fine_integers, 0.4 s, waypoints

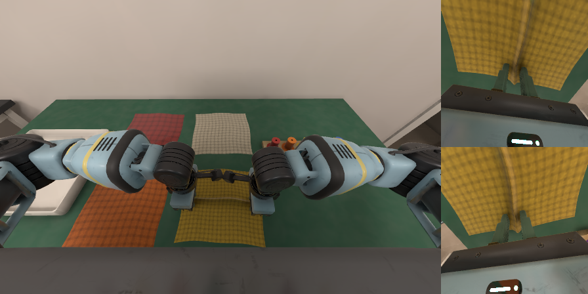R 343 -101 13, 0 0 -100, 100 -4 0, 22. L 355 91 13, 0 0 -100, -100 5 0, 23. Base. Head 0 52. Camera 197 0 479, 62 0 -79, 0 -100 0
34291,-10120,1313,-22661,-21757,-60,2242,35503,9067,1312,21634,-22755,52,2268,0,0,0,6,9060

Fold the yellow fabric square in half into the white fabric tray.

34394,-10121,1113,-22661,-21755,-58,1515,35560,9055,1011,21674,-22800,-46,1428,-2,5,1,11,9060
